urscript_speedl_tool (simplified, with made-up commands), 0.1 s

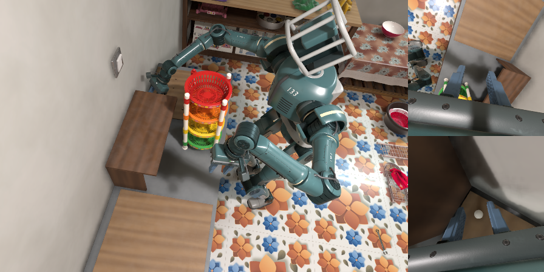R -199 1137 984, -48 82 -32, -56 -1 83, 40. L 112 803 403, -24 97 -1, -97 -24 -3, 40. Base. Camera 1219, 7 83 55, 100 -8 0

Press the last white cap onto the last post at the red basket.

right: speedl(in_tool([0.000, 0.000, 0.000, 0.00, 0.00, 0.00]), a=5)
right: rq_move(163)
left: speedl(in_tool([0.000, 0.000, 0.000, 0.00, 0.00, 0.00]), a=5)
left: rq_move(163)
set_base([0.000, 0.000, 0.00])
